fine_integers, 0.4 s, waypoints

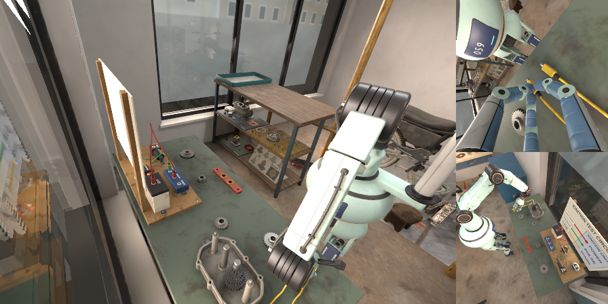R 377 102 32, -69 -14 -71, 69 14 -71, 3, tips 0 -5 144, 12 5 145, -11 4 146. Base. Camera 818 234 613, -53 -65 -55, -81 58 9
37736,10230,3199,-15939,-19565,8126,314,0,-451,14391,1199,463,14527,-1060,409,14550,0,0,0

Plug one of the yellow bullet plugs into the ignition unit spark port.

37743,10230,4675,-15850,-19517,8149,0,0,254,14020,-601,-236,13428,679,-388,13505,64,-2,-1
